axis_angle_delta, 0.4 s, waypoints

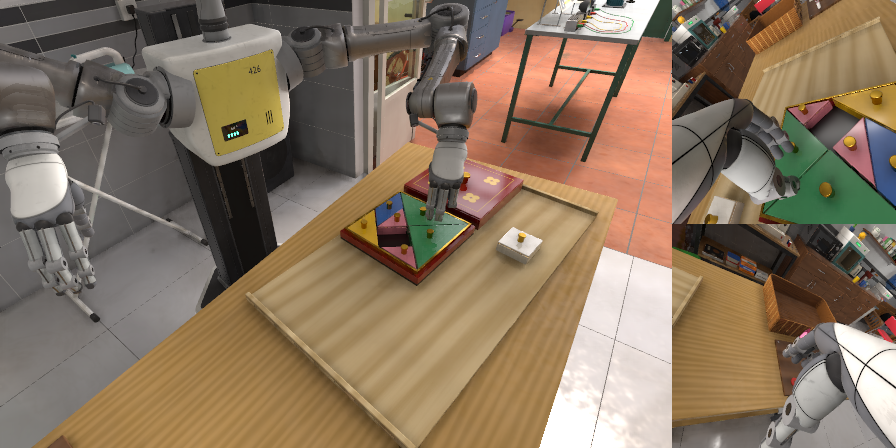R 414 -455 242, 0 0 -100, 93 -37 0, 104, tips 9 -10 133, 25 112 135, 6 113 135, -11 113 131. L 604 161 89, 0 -1 -100, -56 83 -1, 31, tips 15 -27 134, 26 -74 136, 7 -74 135, -11 -44 71. Camera 976 -447 609, -59 50 -63, 67 74 -5

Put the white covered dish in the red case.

right position: 0.0 0.0 0.0; rotation: 0.90 0.38 0.23 0.1; index: 0.0 0.0 0.0; middle: 0.0 0.0 0.0
left position: 14.6 8.6 -0.1; rotation: 0.06 -0.02 -1.00 14.4; gripper: 3.1; thumb: 0.0 0.1 0.0; index: 0.0 0.0 0.0; middle: 0.0 0.0 0.0; ring: 0.0 0.0 0.0
